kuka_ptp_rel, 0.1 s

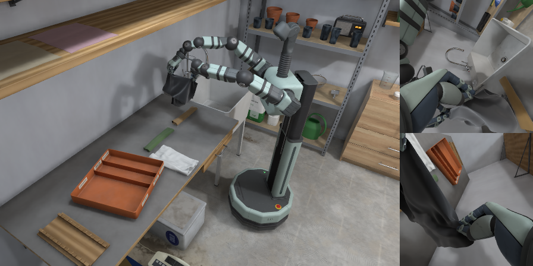R joints 129 22 40 52 30 -35 -82, 709 -244 1200, 26 -18 -95, 74 67 8, 0, tips 14 33 104, 18 43 106, 4 41 105, -11 38 103. L joints 123 -8 42 47 -19 -57 -69, 569 -146 1194, 24 -20 -95, 30 95 -12, 0, tips 8 -36 104, 18 -38 104, 1 -44 106, -10 -38 101. Torso joints 782. Base. Camera 740 1449 2039, -11 -78 -62, -99 11 3

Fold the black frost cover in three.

R: PTP_REL {A1 -0.29, A2 -0.25, A3 -0.06, A4 -0.53, A5 -0.08, A6 -0.24, A7 0.01}
R: GRIP(0.4)
L: PTP_REL {A1 -0.31, A2 -0.07, A3 0.04, A4 -0.49, A5 0.03, A6 -0.27, A7 -0.07}
SET_base({forward 0.0, left -0.1, turn_left -0.04})
